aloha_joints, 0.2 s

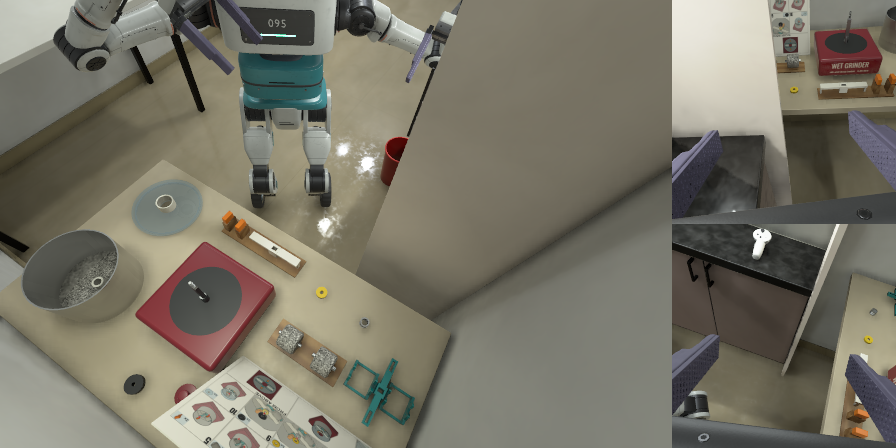R joints 86 47 -29 130 -72 89 22, 333 -74 1174, 33 68 -65, 92 -40 5, 128. L joints -5 66 61 119 -74 91 -5, 393 392 1137, 72 -45 -52, -50 -86 5, 128. Torso joints 302. Base. Camera 1048 54 1627, -48 11 -87, 7 99 8
[-0.096, 1.153, 1.061, 2.079, -1.293, 1.580, -0.091, 1.00, 1.507, 0.819, -0.512, 2.272, -1.259, 1.554, 0.382, 1.00, 0.302, 0.000, 0.000, 0.000]

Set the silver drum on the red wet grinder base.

[-0.096, 1.152, 1.060, 2.075, -1.293, 1.582, -0.097, 1.00, 1.507, 0.816, -0.516, 2.268, -1.261, 1.555, 0.380, 1.00, 0.302, 0.037, 0.002, 0.092]
